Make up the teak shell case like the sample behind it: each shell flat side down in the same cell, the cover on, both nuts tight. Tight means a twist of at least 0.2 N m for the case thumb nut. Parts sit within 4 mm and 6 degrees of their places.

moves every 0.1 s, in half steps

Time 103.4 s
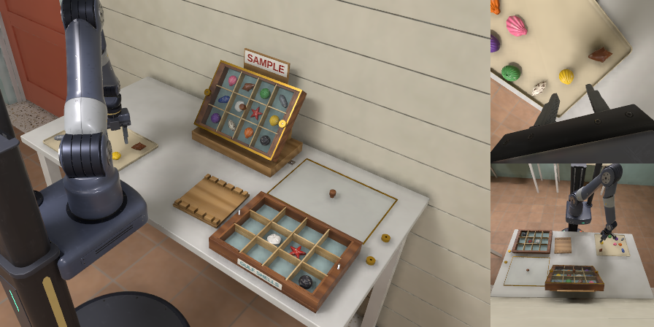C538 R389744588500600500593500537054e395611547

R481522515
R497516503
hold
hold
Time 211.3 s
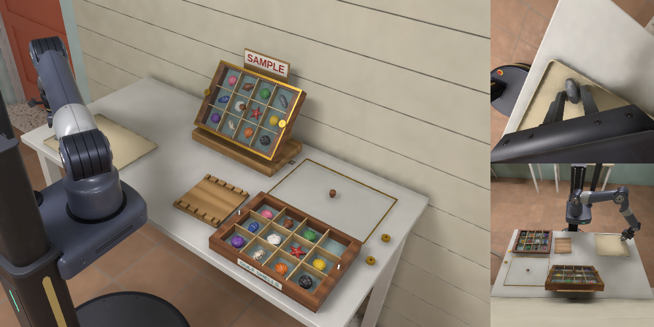C538 R329759617500600500482500598028e361646560

hold
hold
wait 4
R501478498500500500511
R501458498
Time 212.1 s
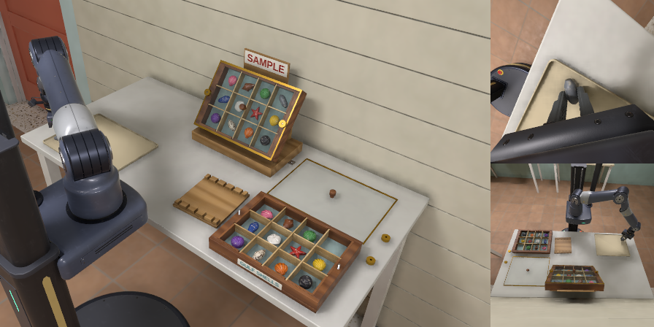C538 R329758617500600500482500598024e361645560

R500444498
R501444498
R501460498
R501482498
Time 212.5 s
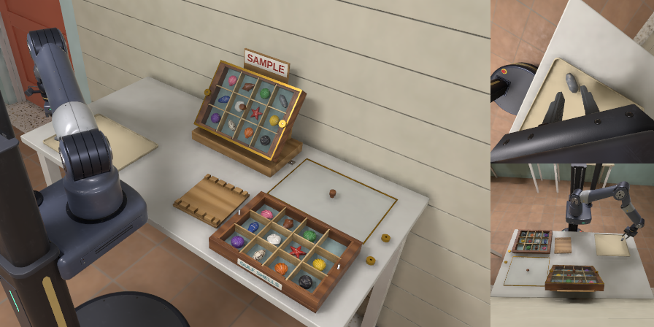C538 R329748617499600500482500598033e363638557

R500494500
hold
hold
hold
R501512498502498500503
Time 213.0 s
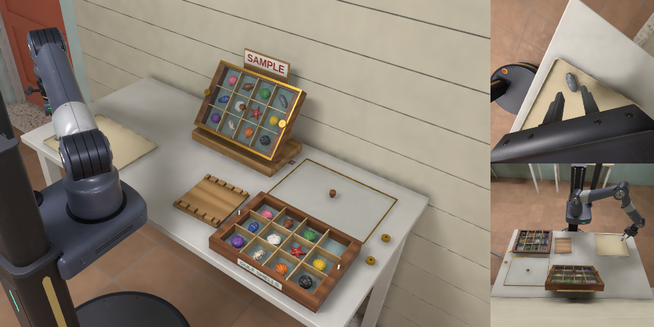C538 R329747617500600500482500598033e363638557

R500528498502496500500
R500546498500494500500
R500554498500494502500
R500544498500496502500
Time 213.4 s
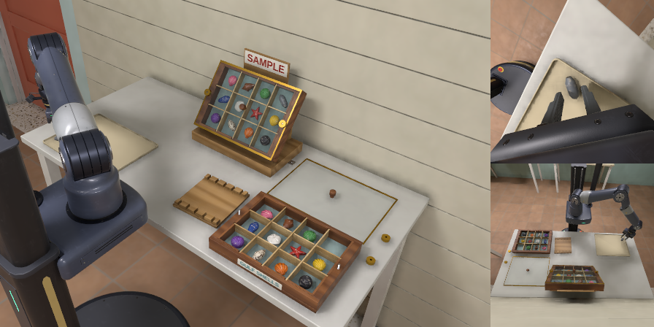C538 R329756617499600500479500598036e362643559

R500526498500496500500
R500510500
R500502498
hold
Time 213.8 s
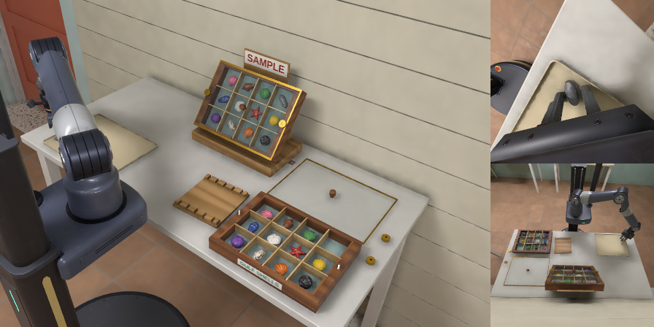C538 R329760617499600500477500597036e361646560

R501498498500500500482
hold
hold
hold
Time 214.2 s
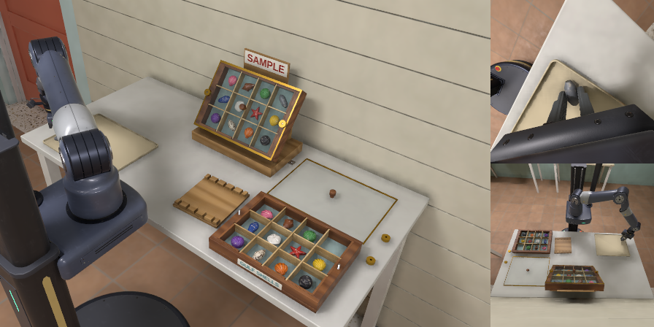C538 R329760617500600500477500597022e361646560

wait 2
R500478500500500500513
R500458500
R501444498
R501442498
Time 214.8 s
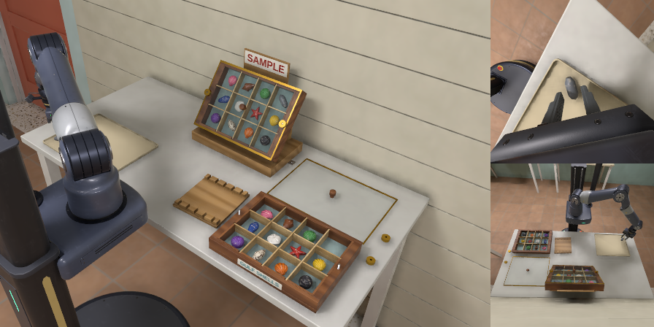C538 R329753617500600500477500597035e362641558

R501458498
R501482498
R501494498
hold
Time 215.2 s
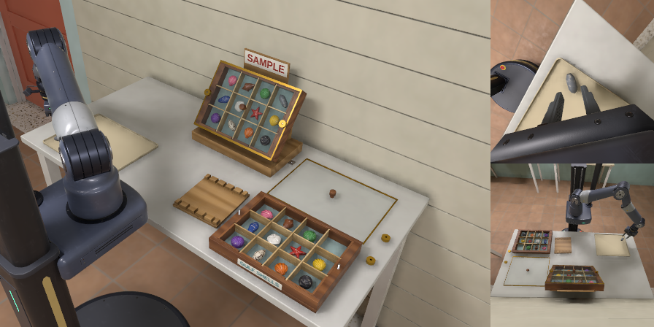C538 R329747617500600500477500597035e363638557

hold
hold
R501514498502502501500
R501530498
R501546498500502500500
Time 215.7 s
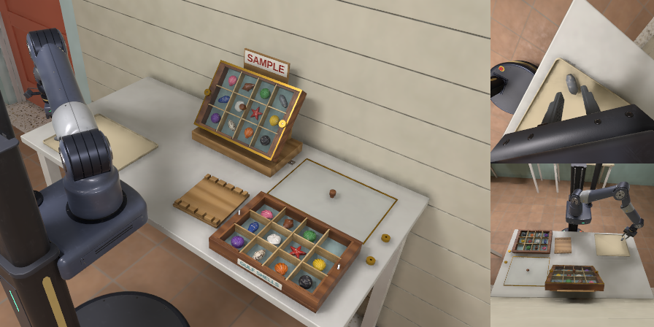C538 R329750616499600501478499597035e362639558

R500552498500504500500
R501544496
R501528496
R501512498
